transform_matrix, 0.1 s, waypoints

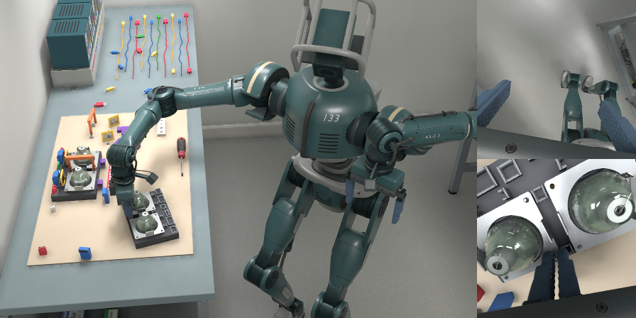R 520 -374 50, 0 0 -100, 71 70 0, 6. L 365 316 323, 0 0 -100, 0 -100 0, 110. Base. Camera 1443 740 1339, -63 -48 -61, -60 80 -1
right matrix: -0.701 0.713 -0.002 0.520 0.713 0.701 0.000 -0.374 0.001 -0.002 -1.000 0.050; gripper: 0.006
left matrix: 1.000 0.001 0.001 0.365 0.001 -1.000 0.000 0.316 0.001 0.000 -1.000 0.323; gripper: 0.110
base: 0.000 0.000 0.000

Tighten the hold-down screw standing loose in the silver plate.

right matrix: -0.268 0.963 -0.002 0.519 0.964 0.268 0.000 -0.374 0.001 -0.002 -1.000 0.050; gripper: 0.000
left matrix: 1.000 0.001 0.001 0.365 0.001 -1.000 0.000 0.316 0.001 0.000 -1.000 0.324
